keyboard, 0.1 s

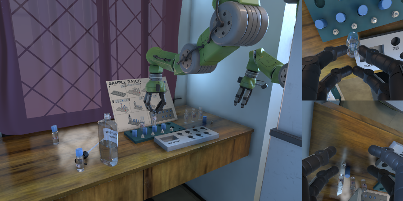R 491 287 1074, -17 98 12, -58 0 -82, 48, tips 18 -32 147, 18 32 147, -18 32 147, -18 -32 147. L 21 295 951, -1 100 1, 97 1 25, 13, tips 18 15 146, 18 -14 147, -18 -7 144, -18 7 144. Base. Camera 1206, 0 25 97, 100 -1 0

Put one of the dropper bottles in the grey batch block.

L> d24 f3 s4 x13
